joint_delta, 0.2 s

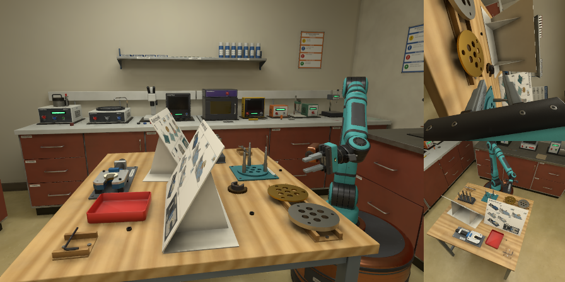R joints -74 -16 135 80 -49 27, 369 453 950, 90 39 -21, 18 10 98, 34. Base. Camera 587 1414 1262, 15 -96 -23, -99 -15 0

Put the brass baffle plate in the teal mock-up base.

R449577474531396559500 B500500500
